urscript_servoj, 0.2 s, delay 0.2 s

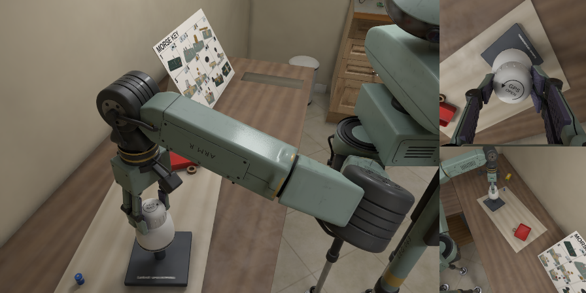R joints -72 120 76 87 60 103 -163, 684 175 173, 1 0 -100, 64 77 0, 53. Torso joints 569. Base. Camera 553 578 664, 0 -77 -63, -100 0 0
servoj([-1.2606, 2.0960, 1.3186, 1.5269, 1.0423, 1.8058, -2.8501])
rq_move(143)
set_torso([0.569])
set_base([0.000, 0.000, 0.0000])

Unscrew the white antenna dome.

servoj([-1.2408, 2.0443, 1.2729, 1.5221, 1.0901, 1.8559, -2.5012])
rq_move(121)
set_base([0.000, 0.000, 0.0001])
